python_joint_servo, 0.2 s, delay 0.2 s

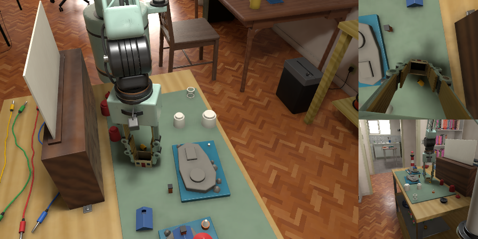R joints 2 45 111 0 24 20, 751 -22 48, 0 0 -100, -38 -93 0, 51. Torso joints 154. Camera 1282 -59 696, -69 20 -69, 27 96 0
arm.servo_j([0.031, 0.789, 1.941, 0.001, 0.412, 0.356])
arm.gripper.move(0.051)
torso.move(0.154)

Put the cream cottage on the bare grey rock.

arm.servo_j([0.019, 0.751, 1.936, 0.002, 0.453, 0.243])
arm.gripper.move(0.048)
